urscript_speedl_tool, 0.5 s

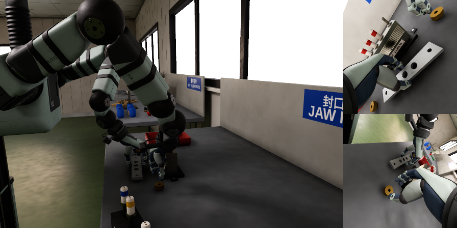R -48 318 731, 1 100 1, -39 -1 92, 34, tips 13 16 105, 20 63 106, 6 63 105, -8 34 55. L -134 349 891, 2 100 2, -98 2 -17, 31, tips 12 -14 104, 21 -57 106, 5 -58 104, -8 -34 52. Base. Camera 1231, 0 18 98, 100 3 0

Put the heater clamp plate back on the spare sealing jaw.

speedl(in_tool([0.001, 0.000, 0.000, 0.00, 0.00, 0.00]), a=5) # right
rq_move(146) # right
set_thumb([0.000, 0.000, 0.000]) # right
set_index([0.000, 0.000, 0.000]) # right
set_middle([0.000, 0.000, 0.000]) # right
set_ring([0.000, 0.000, 0.000]) # right
speedl(in_tool([-0.004, -0.007, -0.179, 0.01, 0.00, -0.04]), a=5) # left
rq_move(204) # left
set_thumb([0.000, 0.000, 0.000]) # left
set_index([0.000, 0.000, 0.000]) # left
set_middle([0.000, 0.000, 0.000]) # left
set_ring([0.000, 0.000, -0.006]) # left
set_base([0.000, 0.000, 0.000])
